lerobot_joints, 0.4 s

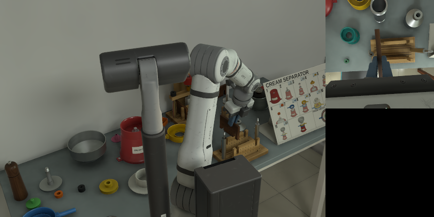R joints 54 11 118 23 46 -79, 380 -330 201, 30 6 -95, 17 -98 -1, 9. Torso joints 420. Base. Camera -739 355 1065, 81 -28 -52, -36 -93 -6
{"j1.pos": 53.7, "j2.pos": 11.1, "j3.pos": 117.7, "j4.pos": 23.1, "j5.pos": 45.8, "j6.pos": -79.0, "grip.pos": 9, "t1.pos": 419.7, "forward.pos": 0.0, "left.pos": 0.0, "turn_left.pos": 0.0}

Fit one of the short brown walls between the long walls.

{"j1.pos": 54.5, "j2.pos": 15.1, "j3.pos": 119.9, "j4.pos": 25.5, "j5.pos": 39.8, "j6.pos": -82.9, "grip.pos": 0, "t1.pos": 419.7, "forward.pos": 0.2, "left.pos": 0.0, "turn_left.pos": 0.0}
